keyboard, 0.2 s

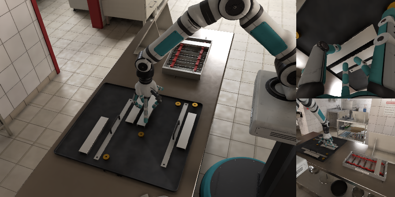R -40 879 879, 0 100 0, -94 0 35, 50, tips 0 -33 146, 111 -36 131, 19 27 147, -20 26 147, -113 -37 129. Base. Camera 933, -3 69 72, 100 4 0

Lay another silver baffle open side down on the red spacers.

> x1
